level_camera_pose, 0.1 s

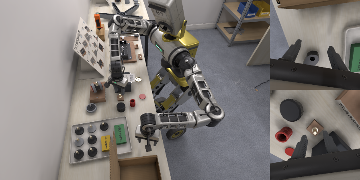R -118 822 693, 0 100 0, -88 0 47, 40. L 41 841 371, 2 100 2, -97 1 24, 68. Base. Camera 893, -2 76 65, 100 3 0
R471705423500600500412500547040 L510710343502600502403501524068 B500500500

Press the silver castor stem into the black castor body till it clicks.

L511710345501600498401500487068
